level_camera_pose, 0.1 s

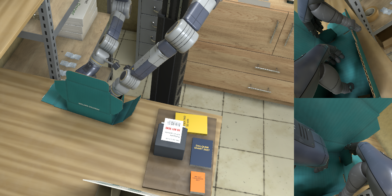R -196 1264 1168, -10 99 -13, -77 -16 -62, 96, tips -1 -22 116, 23 116 120, -1 117 123, -14 117 118, -31 111 98. L -111 1308 1127, 0 100 0, 99 0 -16, 66, tips 16 -5 124, 21 -89 125, 4 -84 124, -13 -87 122, -28 -89 109. Base. Camera 2174, 5 74 67, 100 -6 0
R451816542490599487423484438096t500500500i500500500m500500500r500500500l500500500 L472827532500600500599500484066t500500500i500500500m500500500r500500500l500500500 B500500500

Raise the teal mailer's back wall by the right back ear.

R451817542492599488422486438096t495500498m509500502r501500500l500501499 L474829532500600500599500484048t500483500i499511501m500505501r500507500l500507500
